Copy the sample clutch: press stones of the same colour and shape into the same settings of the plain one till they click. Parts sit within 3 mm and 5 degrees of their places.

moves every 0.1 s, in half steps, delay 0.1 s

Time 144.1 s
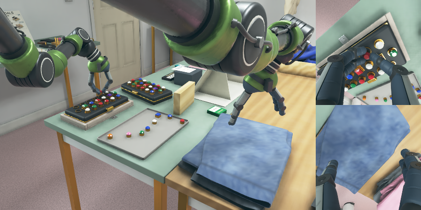C525 R571586419512598515597485521126t500425646i512574647m488574647e524518349 L438606520500600500597500525006t500511645i512487646m488487646e411554429

L499516496
L499520496
L500514498t500492497i500508497m500507498
Lt500497499i500503499m500502499
Lt500501500i500499500m500499500
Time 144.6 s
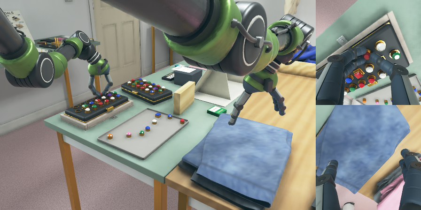C525 R571586419512598515597485520126t500425646i512574647m488574647e524518349 L438609519500600500597500525007t500511645i512487646m488487646e411554429

Lt500502500i500498500m500498500
L498494498t500503500i500496500m500497500
L499474496t500504500i500495500m500496500
L497452495m500496500
L479452492498500512500t500504500i500498500m500498500
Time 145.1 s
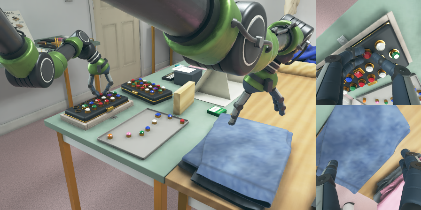C525 R571586419512598515597485521126t500425646i512574647m488574647e524518349 L438607519500600500597500525015t500515645i512483646m488484646e411554428

L464470488494500521500
L466496489494500521500
L481516492t500501500
L493530492t500501500
L498534491
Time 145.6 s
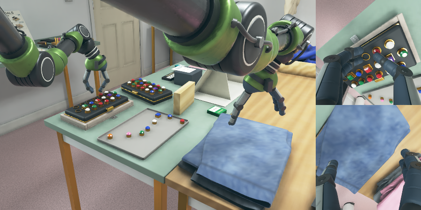C525 R571586419512598515597485520126t500425646i512574647m488574647e524518349 L433605518490599497596510525019t500518645i512482646m488482646e411554429

L498526491
Lm500499501
Lt500504502
Lt500505503
L495520493t500506503
Lt500507504
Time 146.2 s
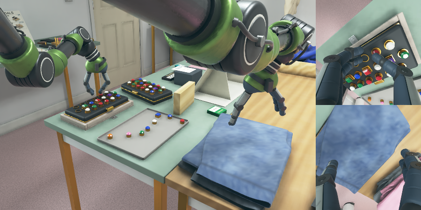C525 R571586418512598515597485520126t500425646i512574647m488574647e525517349 L433606518491600499596509525017t500516643i512482646m488481647e411554429

L495508495t500508504
L496486497
L514476493t500510504i500499500m500499500
L544478483500502500500t500509503
L578482467500506498500t500503501
L606490453500510498500t500497498
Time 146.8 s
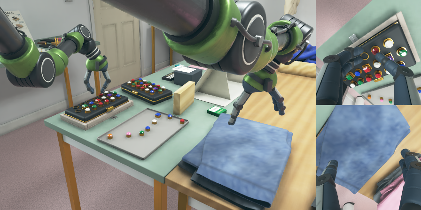C525 R571586419512598515597485521126t500425646i512574647m488574647e524518349 L436604517490599498596510525027t500526648i512481646m488480647e413555427

L622494446501514496500t500495498
L630498445501516496500
L632502446499516494500t500498499
L632500446499516494500
L630500445499516494500
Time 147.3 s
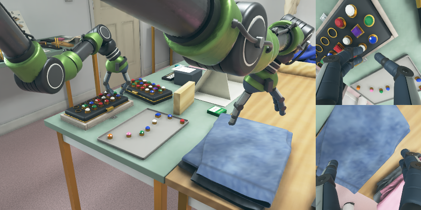C525 R571586419512598515597485520126t500425646i512574647m488574647e524518349 L459603507492600499598508516023t500521646i512481646m488480647e420556423

L630500443501516494500
L632500444501516494500
L632502444501516494500
L630506445501516494500
L628516445501516494500
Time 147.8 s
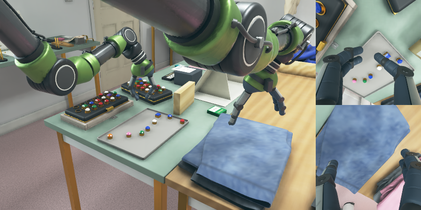C525 R571586419512598515597485520126t500425646i512574647m488574647e524518349 L490604495496600500600504503023t500521645i512481646m488480647e432555420

L617528449501516494500
L599540457501514494500
L570544470501512494500
L541542480501508494500
L519530490501506496500
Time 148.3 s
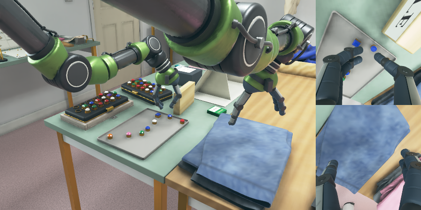C525 R571586419512598515597485521126t500425646i512574647m488574647e524518349 L511611487499600500600501493023t500521645i512481646m488480647e440552420

L505518495
hold
hold
hold
L501508506500520500500t500496500i500504500m500505500
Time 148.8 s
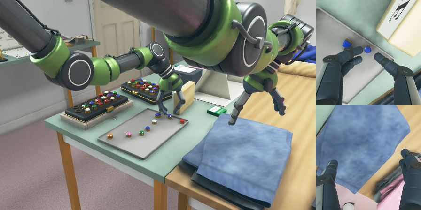C525 R571586419512598515597485520126t500425646i512574647m488574647e524518349 L513614486500600500600500491023t500521645i512481646m488480647e440552420

L501518513500536500500t500498499i500501500m500503499
L501520515500536500500t500494498i500505499m500506498
L498516508t500499500i500501500m500502500
L492508500t500495499i500504499m500504499
L487500495t500500501i500501501m500500501
